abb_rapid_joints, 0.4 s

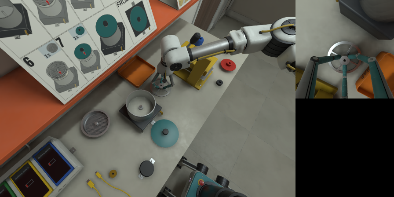R joints 103 47 -116 89 97 -72 45, 648 -323 22, 0 0 -100, 100 -9 0, 28, tips 0 -21 199, 17 9 199, -18 10 199. Torso joints 321. Camera 508 110 725, 20 -40 -89, -84 -53 5
MoveAbsJ [103.2,46.5,-115.8,89.3,97.2,-71.7,45.0], vmax, fine, tool0;
g_MoveTo 27.6;
Set_thumb [0.0,-20.5,198.7];
Set_index [16.7,9.3,198.9];
Set_middle [-18.3,10.4,199.2];
Set_torso [321.1];

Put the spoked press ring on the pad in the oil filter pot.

MoveAbsJ [107.1,47.5,-113.5,90.3,99.2,-76.8,44.8], vmax, fine, tool0;
g_MoveTo 12.3;
Set_thumb [0.0,-9.7,195.8];
Set_index [2.8,2.3,193.9];
Set_middle [-3.0,1.3,194.3];
